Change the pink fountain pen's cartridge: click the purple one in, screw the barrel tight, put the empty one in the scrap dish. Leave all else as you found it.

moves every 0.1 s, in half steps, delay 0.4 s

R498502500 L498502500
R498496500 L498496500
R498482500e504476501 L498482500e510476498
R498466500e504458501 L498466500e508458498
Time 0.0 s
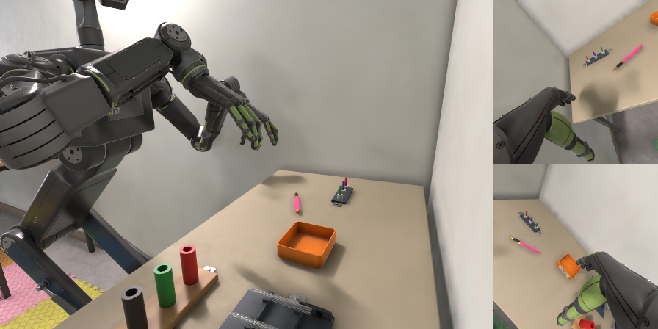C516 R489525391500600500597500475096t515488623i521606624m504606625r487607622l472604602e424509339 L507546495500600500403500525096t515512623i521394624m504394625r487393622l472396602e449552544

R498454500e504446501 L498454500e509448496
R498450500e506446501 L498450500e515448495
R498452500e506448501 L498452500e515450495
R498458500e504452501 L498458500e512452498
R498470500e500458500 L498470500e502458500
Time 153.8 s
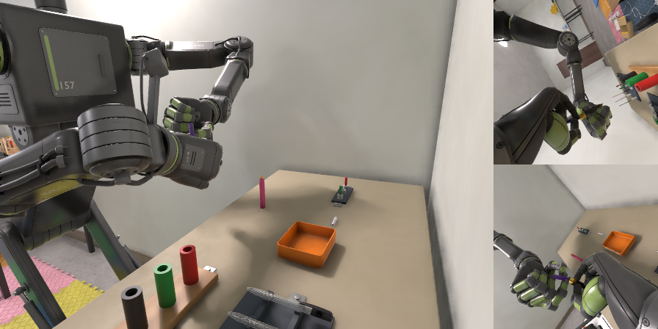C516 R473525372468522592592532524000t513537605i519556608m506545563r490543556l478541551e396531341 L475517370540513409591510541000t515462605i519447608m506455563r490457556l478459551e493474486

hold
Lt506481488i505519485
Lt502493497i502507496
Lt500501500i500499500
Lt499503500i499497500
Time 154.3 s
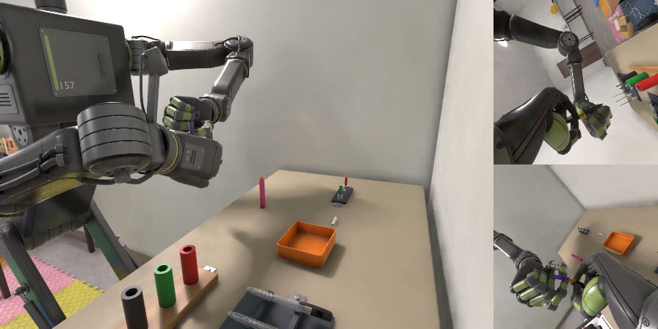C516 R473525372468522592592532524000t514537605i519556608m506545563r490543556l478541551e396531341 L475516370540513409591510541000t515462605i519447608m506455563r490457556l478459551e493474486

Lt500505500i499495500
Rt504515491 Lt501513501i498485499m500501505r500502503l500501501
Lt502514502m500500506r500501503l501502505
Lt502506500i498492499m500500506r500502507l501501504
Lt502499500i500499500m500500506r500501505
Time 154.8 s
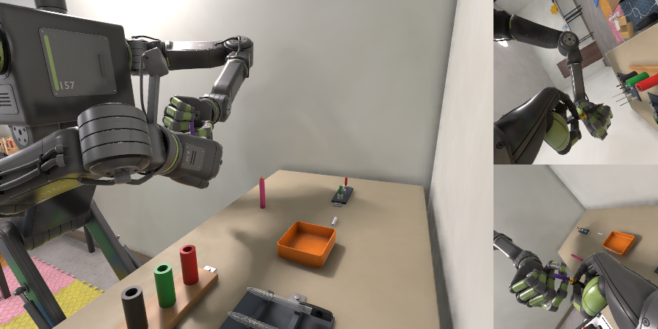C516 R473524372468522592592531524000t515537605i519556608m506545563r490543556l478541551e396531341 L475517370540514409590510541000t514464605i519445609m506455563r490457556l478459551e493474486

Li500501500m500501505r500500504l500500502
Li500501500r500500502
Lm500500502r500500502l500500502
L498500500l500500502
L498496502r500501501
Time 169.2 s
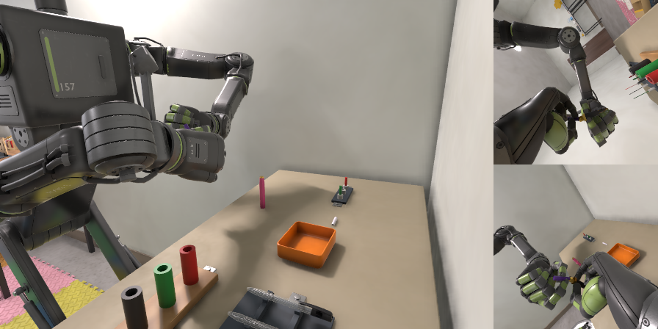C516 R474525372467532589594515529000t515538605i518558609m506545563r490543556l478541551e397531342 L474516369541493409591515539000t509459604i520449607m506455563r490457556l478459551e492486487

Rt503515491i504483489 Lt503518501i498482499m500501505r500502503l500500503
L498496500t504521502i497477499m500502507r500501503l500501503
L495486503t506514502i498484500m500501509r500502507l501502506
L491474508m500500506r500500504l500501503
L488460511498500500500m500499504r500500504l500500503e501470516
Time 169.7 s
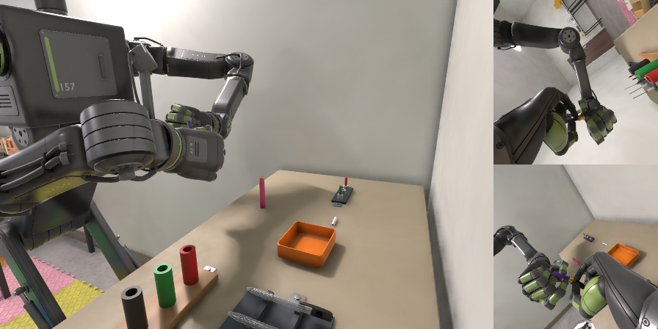C516 R473524371468532589595515529000t516537605i518557608m506545563r490543556l478541551e397531342 L475517370541493409591515539004t509467604i519441607m506456564r490457557l478459551e492486487

L488450511497498505500t502500500r500500502l500500502
L491450506495494515500
L498454500492490528500m500500501r500500502l500500502
L505458495486484542500r500501501
Rt502516490 L510462492486480550500r500501501l501500501e498520492
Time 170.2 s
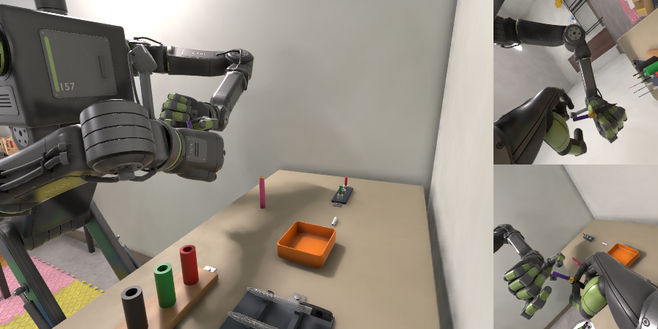C516 R473525371468532589595515529000t516537605i518557608m506545563r490543556l478541551e397531342 L473508372542492409590517540025t516481606i517425607m506456573r490459564l478460557e492482490

L512468491487480552500r500501501e501512485
L513472493487480554500e501512484
L516476497489478555500l500501500e500510482
L516480499492476559500e501504477
L514486499496474560500e502500471
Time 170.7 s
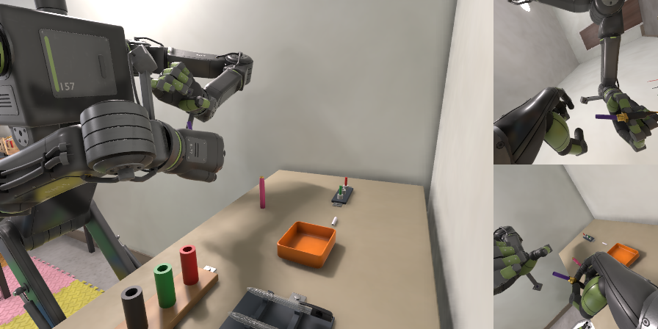C516 R473525371468532589595515529000t516537605i518557608m506545563r490543556l478541551e397531342 L475497371555502417570553548025t516481606i517425607m506456574r490460566l479460559e492486490

L514492499499474564500e502498469
L510498500503476563500e504488469
L507504503509478563500e504480471
L501510506515478562500
L493516508519480561500
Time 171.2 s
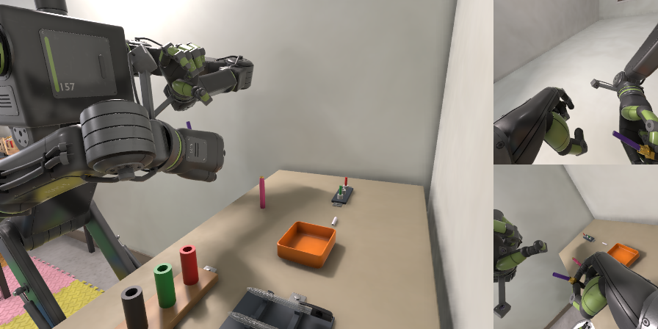C516 R473525371468532589595515529000t515537605i518557608m506545563r490543556l478541551e397531342 L480493370564531430520582554025t516481606i517425607m506456574r490460566l479461559e492489484

L486520511523484559500e502464471
L481522514526488556500
L475522516532492553500
L473522516533494548500
L479516515526496537500
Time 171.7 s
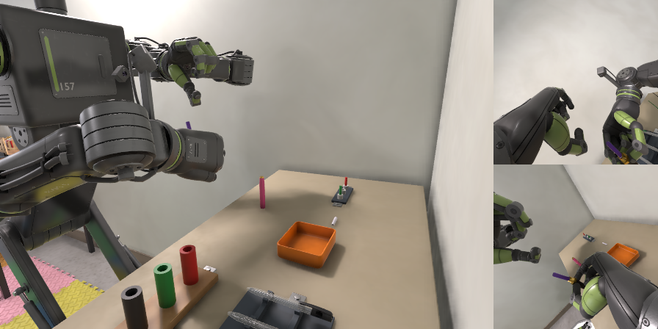C516 R473525371468532589595515529000t515537605i518557608m506545563r490543556l478541551e397531342 L479498372545572448463568563025t516481606i517425607m506456574r490460566l479461559e493485476

L484510512517498523500
L489506506509500512500
L495504503
hold
hold
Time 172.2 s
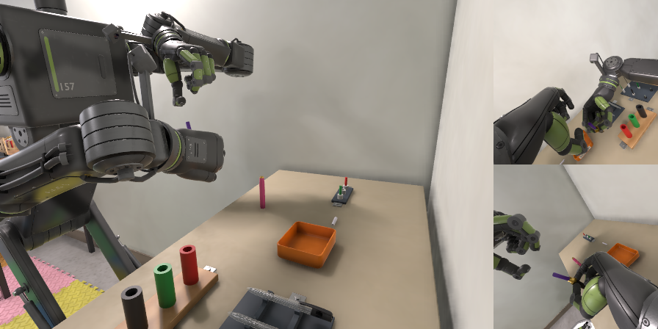C516 R473525371468532589595515529000t515537605i518557608m506545563r490543556l478541551e397531342 L473503377515594470440533572025t516481606i517425607m506456574r490460566l479461559e493480473

hold
hold
Rt502515490 L500504502
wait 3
Lt504498501i499497502m500500501
Lt525485504i499481507m499501515r500501505l500500501
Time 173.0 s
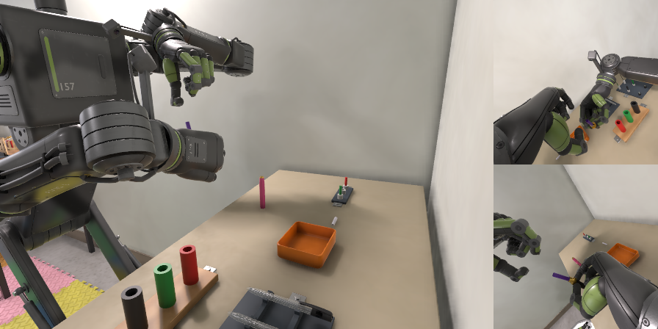C516 R473525371468532589595515529000t515537605i518557608m506545563r490543556l478541551e397531342 L472503377513595471439531573025t516481606i517425607m506456574r490460566l479461559e493480473

Lt544465497i502460507m497471545r498491535l500500514
Lt546446483i508444492m497419544r494448554l493477541
Lt525438469i508455485m499398514r492404530l483435537
Lt497446468i508476486m501423486r495411500l481423513
Li504492493r498445478l485444489
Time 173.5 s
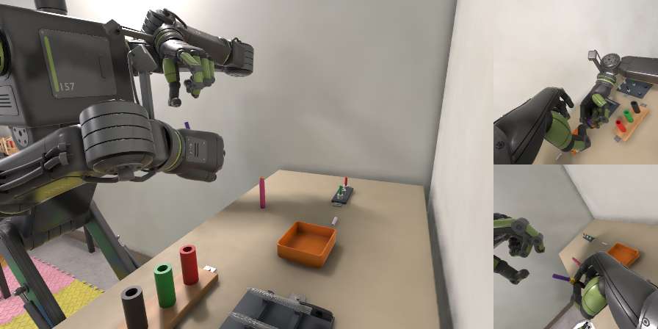C516 R473525371468532589595515529000t514537605i518557608m506545563r490543556l478541551e397531342 L472503377513595471439531573023t541468611i516405615m505455595r490462577l479462563e493480473

Lt488488493i501501501m500494494r500482487
Lt496505506i494522518m499520512r500503502l498496497
Lt495521513i491554528m499567515r502543519l502517509
Lt485534513i492579521m501596483r505587502l512559508
Lt473543503i497565508m503577457r506587464l518572481
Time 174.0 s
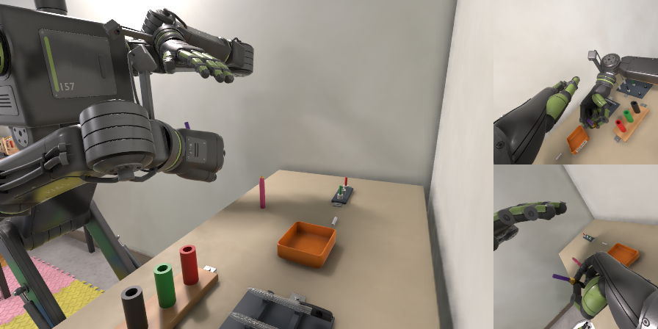C516 R473525371468532589595515529000t514537605i518557608m506545563r490543556l478541551e397531342 L472503377513595471439531573026t559397574i526360600m504352608r483358601l458384591e493480473

Lt470538494m502536457r505554447l514555459
Lt480524494i501513498l510521466
Rt503516489i504483490 Lt489513498i500504499m500502493
Lt496504498i500503499m500500495l501500495
L498502500499500496500t497503498i500505499m500500496l500499496
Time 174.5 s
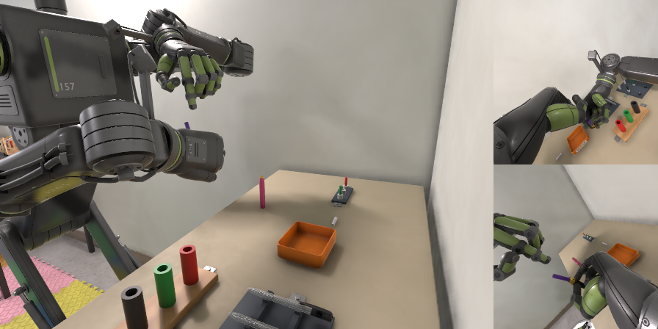C516 R473525371468532589595515529000t514537605i518557608m506545563r490543556l478541551e397531342 L472503377513595471439531573000t533443585i517444627m506455584r489458580l475458578e493480473

L496504499497498495500
L491506498494498489500
L489510496493496485500e499498484
L488510492492496483500e500496482
L490512492493498487500
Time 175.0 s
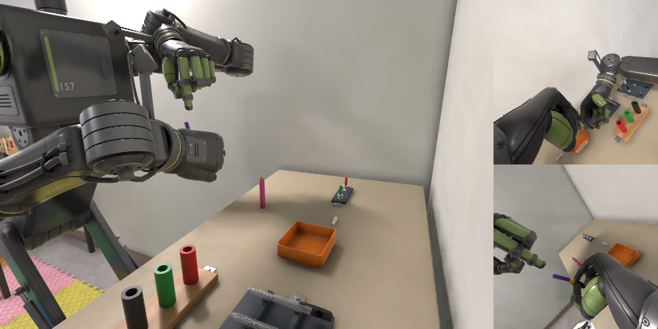C516 R473525371468532589595515529000t514537605i518556609m506545563r490543556l478541551e397531342 L472503377516594470439533572000t521456581i517452625m506456575r490460567l477461560e493480472

L493512495494498491500
L496510499
L498508500
hold
hold
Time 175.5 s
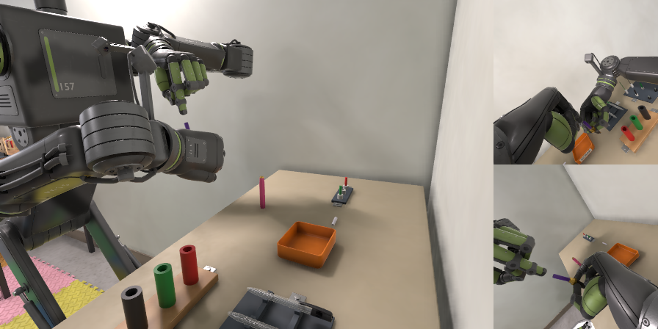C516 R473525371468532589595515529000t514537605i518556609m506545563r490543556l478541551e397531342 L471505374527590465442545569000t521456581i517454624m506456574r490460567l477461560e492482468

hold
L502506500
L503512497
L503514497
L502512500
L500510502
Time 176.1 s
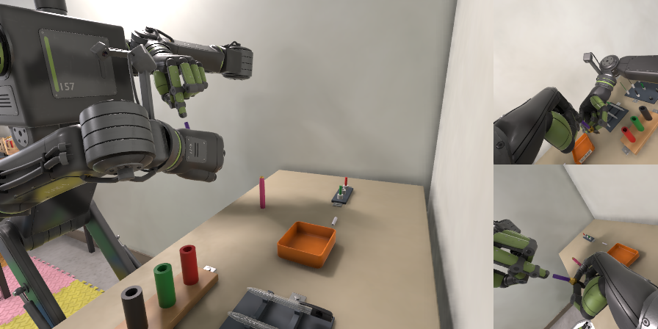C516 R473525371468532589595515529000t514537605i518556609m506545563r490543556l478541551e397531342 L471507374528589464442545568000t521456581i517454624m506456574r490460567l477461560e492483468

L500510502
L501512504
L501512506
L503514505
L503516505i499497501
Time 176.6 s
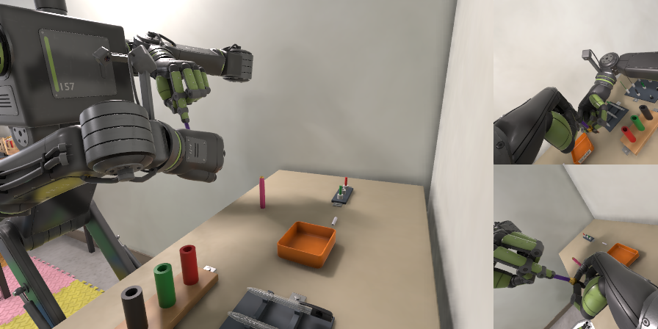C516 R473525371468532589595515529000t514537605i518556609m506545563r490543556l478541551e397531342 L472509374528589464442545568000t521456581i518454624m506456574r490460567l477461560e492485468

hold
Li499496501
Li499495502
hold
hold
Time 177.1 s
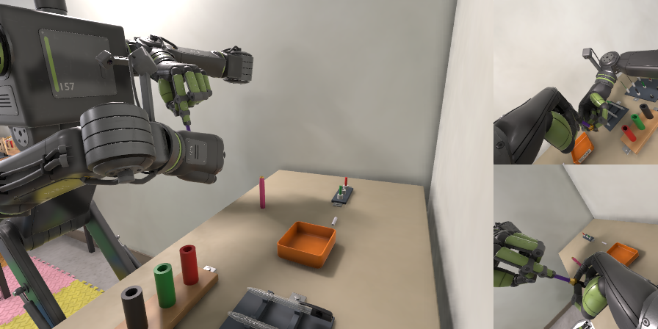C516 R473526371467532589594515529000t512538605i518557609m506545563r490543556l478541551e397531342 L472510374528589464443546568000t521456581i518455624m506456574r490460567l477461560e492486470

L500514502i499495502
L498516502i499494502
L498518500
L498520500
L500520500
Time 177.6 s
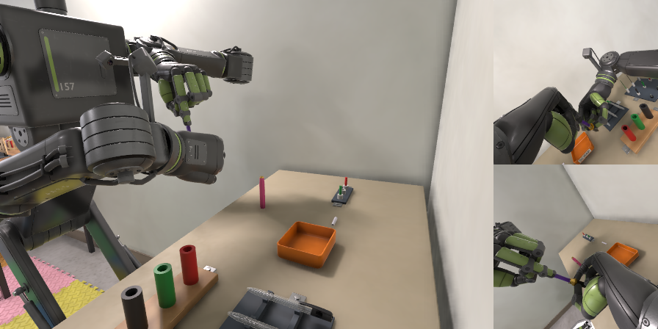C516 R473526371467532589594515529000t512538605i518557609m506545563r490543556l478541551e397531342 L472510374528589464443546568000t521456581i517453624m506456574r490460567l477461560e492486470

L500522500
L500522500
L500524500i500497501
Li500498501
Rt510514491i504483488
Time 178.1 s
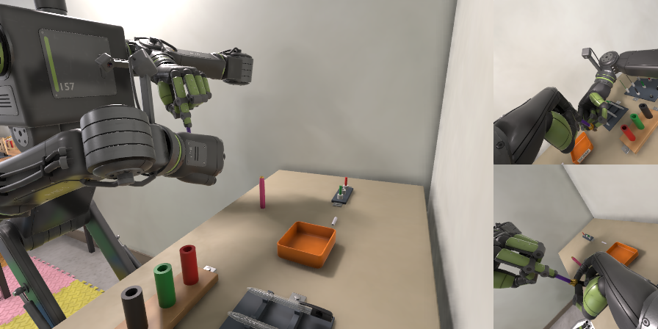C516 R473526371467532589594516529000t510538605i518557609m506545563r490543556l478541551e397532342 L472511374528589463443546568000t521456580i517451625m506456574r490460567l477461560e492487469

hold
Li499497501
Li499497501
L500516502
L498512502i499495502
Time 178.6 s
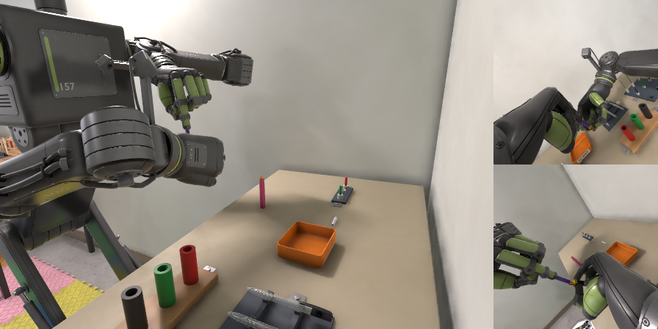C516 R473526371467532589594516529000t510538605i518556608m506545563r490543556l478541551e397532342 L472512374528589463443546568000t521456580i518454624m506456574r490460567l477461560e492487469

R499488504498500500500 L498508502
R499490504497502505500 L498506502i499494502e502484498
R499492504496504509500 L498508502i499492502e502488500
R501494504494506511500
R500494502494504511500 Li499494502
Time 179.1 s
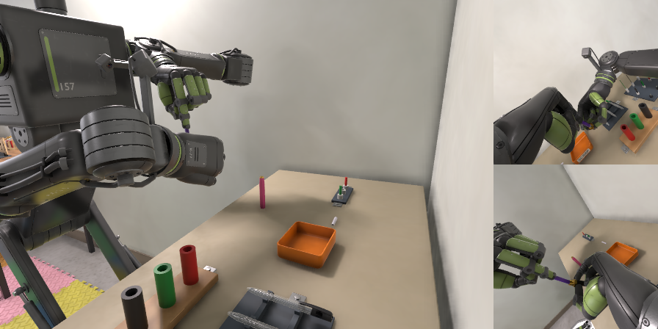C516 R473526371467532589594516529000t510538605i519556608m506545563r490543556l478541551e397531342 L472511374528589464443546568000t521456580i518454624m506456574r490460567l477461560e492487469

R498494502496504511500 L500514500i499493502
R498494502497502507500 Li499494502
Li499497501
Li499498500
hold
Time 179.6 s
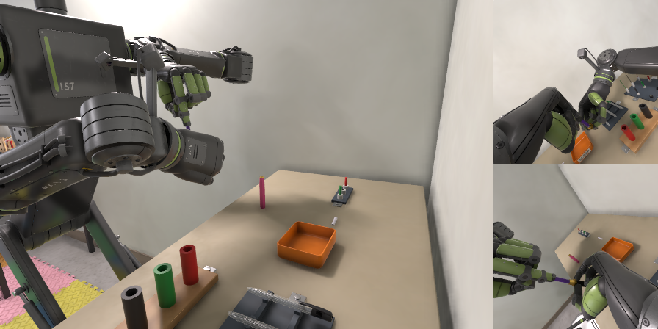C516 R473526371467532589593527525000t511537605i519556608m506545563r490543556l478541551e396530340 L472510374528589464443546568000t521456580i517449625m506456574r490460567l477461560e492486469

Li500501500
L498512502i500501500
L498510502i500501500
Rt507515491 L498508502
L498508502i500502499
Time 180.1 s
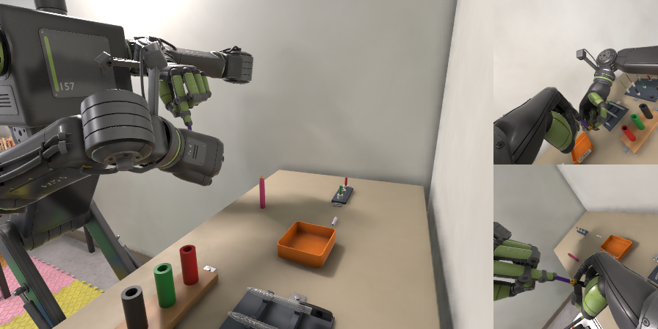C516 R473526371467532589593528524000t512537605i519556608m506545563r490543556l478541551e397530340 L472510374528589464443546568000t521456580i517449626m506456574r490460567l477461560e492486469

Li500502499
hold
Li499498501
hold
Li500498501
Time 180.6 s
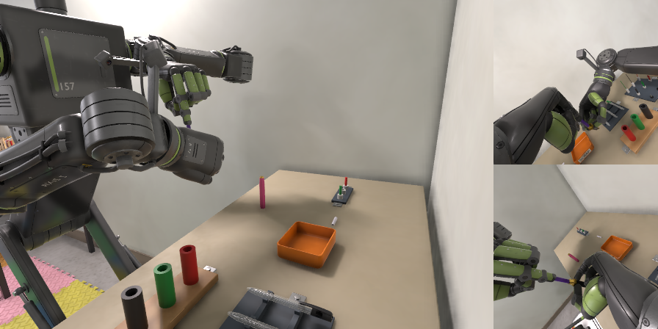C516 R473525371467532589593528524000t512537605i519556608m506545563r490543556l478541551e397530340 L472510374528589464443546568000t521456580i517451624m506456574r490460567l477461560e492485469

Li500502499
hold
hold
R498500502500502502500 L498508502i500501500
R498500502505502503500t506515491 L498506502
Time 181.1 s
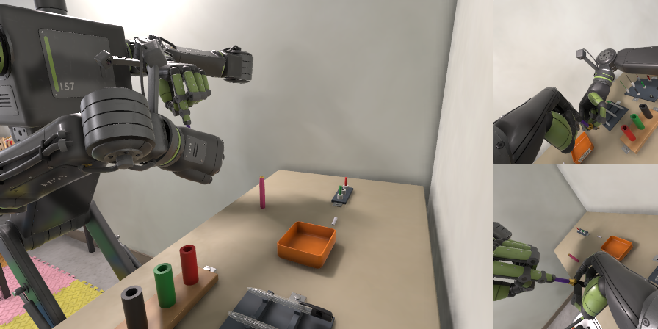C516 R473525371467532589593528524000t512537605i519556608m506545563r490543556l478541551e397530340 L472510375528589464443546568000t521456580i517452624m506456574r490460567l477461560e492485469

R497500503509500504500
R497502505514500507500 L498506500i499496501
R497502505517502511500
R497502505517502511500
R497502505514502507500 Li499496501
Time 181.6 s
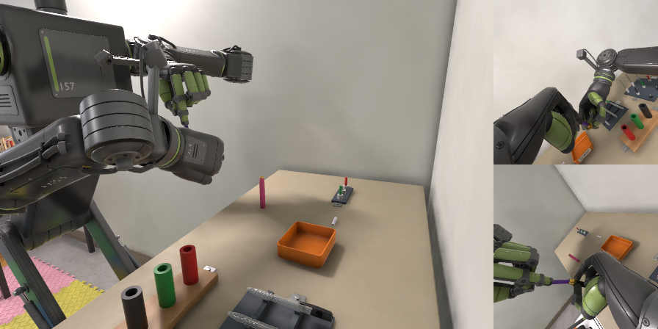C516 R473525371467528590593529525000t512537605i519556608m506545563r490543556l478541551e397531341 L472510375528589464443545568000t521456580i518457623m506456574r490460567l477461560e492485469

R497500505511502506500 L500508502
L500510502i499495501
L500514500i499495502
Li499494502
Rt505515491 L500516500i499493502
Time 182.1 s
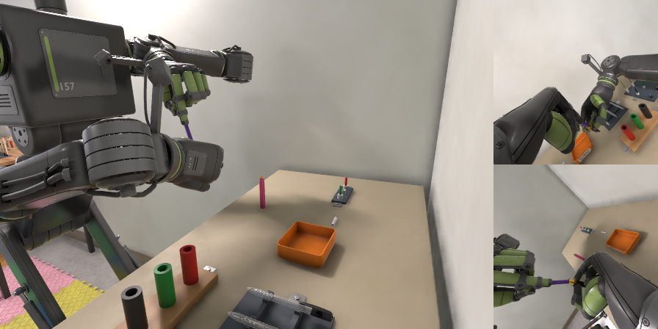C516 R473525372467512594591532528000t512537605i519556608m506545563r490543556l478541551e396532343 L471510375528589464443545568000t521457581i518456623m506456574r490460567l477461560e492485469

Li499493502
Li499493502
hold
Li498492502
Li498492502
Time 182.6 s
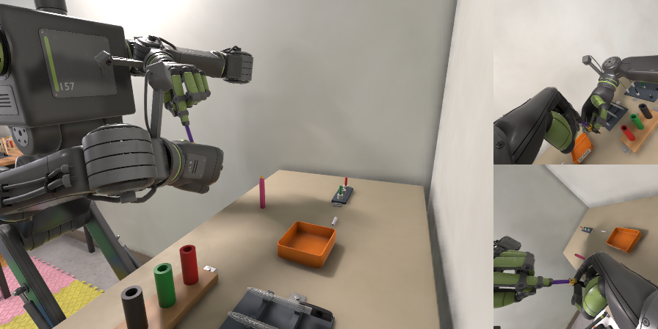C516 R473525372467511594590533528000t512537605i519556608m506545563r490543556l478541551e396533343 L471510374528589464443546568000t521457581i518454624m506456574r490460567l477461560e492486469

L500510502
R498496502499500496500 L500506502i498491502
R500496502499498488500 L500504502
R501498504500496482500
R503498503499494478500
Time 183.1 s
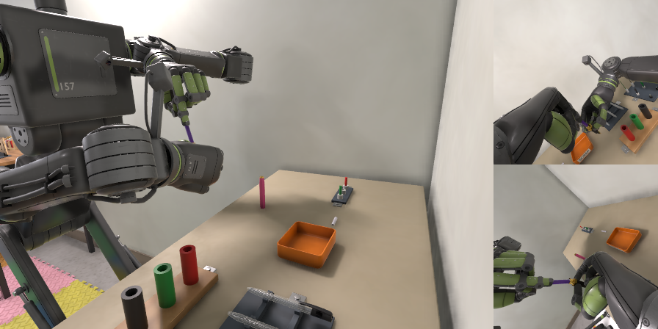C516 R473525372467511594590533528000t512537605i519556608m506545563r490543556l478541551e396533343 L471510374528589464443546568000t521456580i517453624m506456574r490460567l477461560e492486469

R502498502499494476500
R500498502500496480500
R500498502499498486500
Rt504515492
L500510502
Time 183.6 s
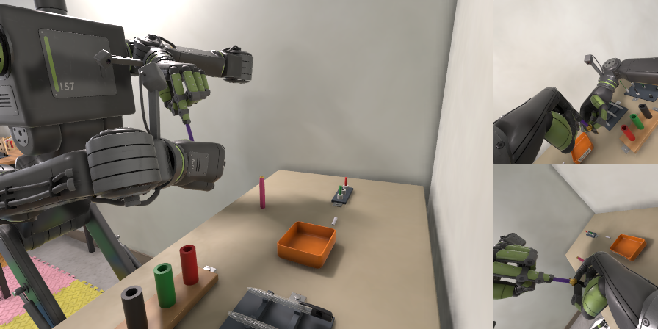C516 R474525372466516593593519531000t512537605i519556608m506545563r490543556l478541551e398533344 L471510375528589464443545568000t521456580i517450625m506456574r490460567l477461560e492485469

Li499495501
hold
hold
L500508500505500503500
R498500502498500500500 L500508498508500507500
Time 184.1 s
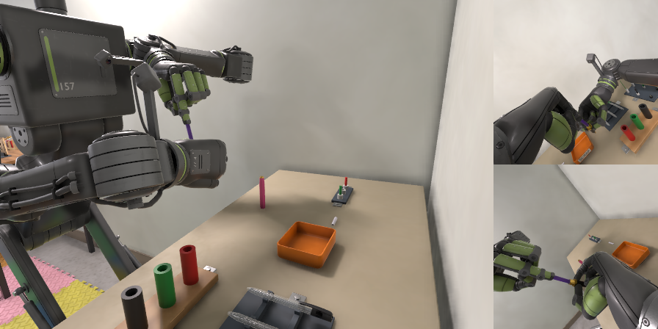C516 R474525372466518592594513532000t510537605i519556608m506545563r490543556l478541551e398533344 L472510375528589464443546568000t521456580i517450625m506456574r490460567l477461560e492485469

R498500502497500503500 L502508498509500506500
L502508498509500506500
R498498500498502502500 L503508497508500507500
R498498502498502502500 L504510499508500507500
hold
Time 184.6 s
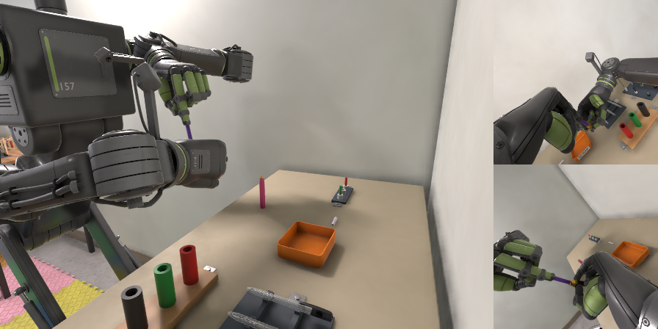C516 R474525372466519592594514532000t509538605i519556608m506545563r490543556l478541551e398532344 L472510374525591468441541570000t521456580i517451625m506456574r490460567l477461560e492484468

hold
L500512500
hold
hold
hold
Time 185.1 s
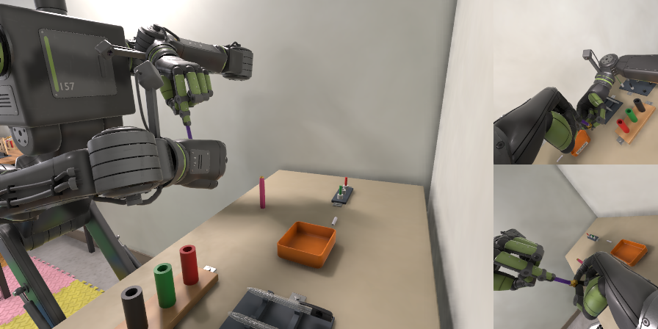C516 R474525372466519592594516531000t509538605i519556608m506545563r490543556l478541551e398532344 L472510374521594472440535572000t521456580i517452624m506456574r490460567l477461560e492483468

R498496502498500500500 L501508504
L499504504i499492502
R498498500497502503500 L498504502
R498500500493502508500 L498504502
R498500502492504510500
R498500502492504510500
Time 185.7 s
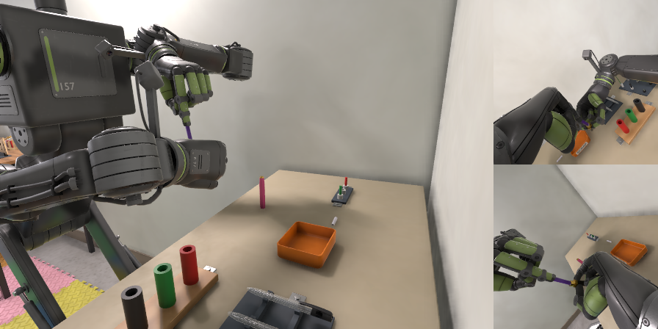C516 R474525372466519592594517531000t509538604i519555608m506545563r490543556l478541551e398532344 L472510374521594472440535572000t521456580i517452624m506456574r490460567l477461560e492483468

R498500502494502509500
R498500502495502507500
L500510500i499494501
L500512500
L500516500i499495501e500494498
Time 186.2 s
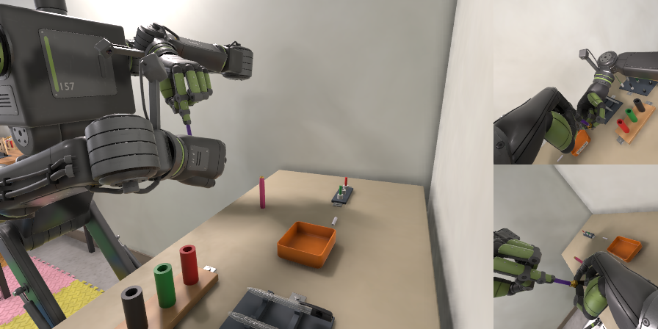C516 R474525372467521592593525527000t509538604i519555608m506545563r490543556l478541551e397532342 L472509374521594472440535572000t521456580i517450625m506456574r490460567l477461560e492483468

L502518502
L502520502
L502520502
Rt509514492i503484490
L500518502
